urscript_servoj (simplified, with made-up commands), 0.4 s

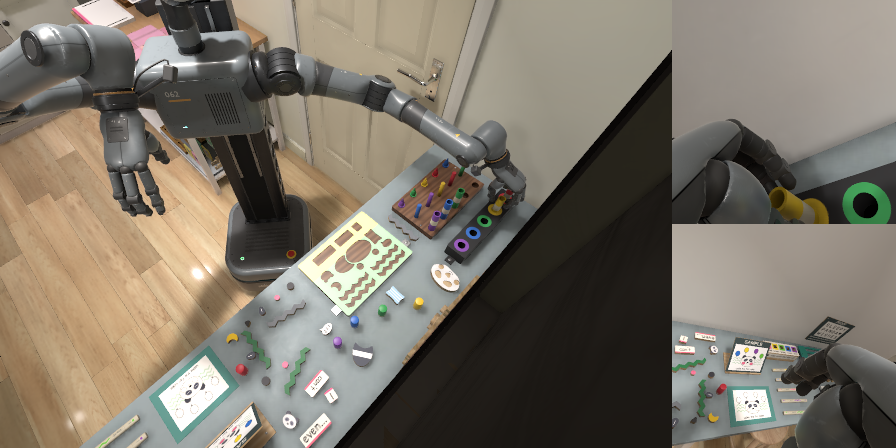R joints 109 52 -58 91 -97 100 -118, 498 2 461, 0 0 -100, 100 0 0, 96, tips 17 -13 122, 29 106 123, 6 107 125, -18 107 121. L joints -14 66 27 69 48 -58 28, 360 831 94, 2 0 -100, -54 -84 -1, 27, tips 17 -25 124, 25 -68 124, 6 -69 125, -13 -40 66. Torso joints 629. Base. Camera 935 311 967, -53 2 -85, 8 100 -3
right: servoj([1.9020, 0.9161, -1.0125, 1.5961, -1.6939, 1.7402, -2.0641])
right: rq_move(0)
right: set_thumb([0.017, -0.013, 0.122])
right: set_index([0.029, 0.106, 0.123])
right: set_middle([0.006, 0.107, 0.125])
right: set_ring([-0.018, 0.107, 0.121])
left: servoj([-0.2391, 1.1523, 0.4629, 1.2127, 0.8424, -1.0162, 0.4966])
left: rq_move(183)
left: set_thumb([0.017, -0.025, 0.124])
left: set_index([0.025, -0.068, 0.124])
left: set_middle([0.006, -0.069, 0.125])
left: set_ring([-0.013, -0.040, 0.066])
set_torso([0.629])
set_base([0.000, 0.000, 0.0000])

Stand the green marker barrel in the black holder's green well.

right: servoj([1.9021, 0.9176, -1.0117, 1.5988, -1.6933, 1.7408, -2.0627])
left: servoj([-0.3759, 1.1803, 0.6195, 1.3937, 0.8877, -1.1365, 0.5107])
left: rq_move(182)
left: set_index([0.025, -0.069, 0.124])
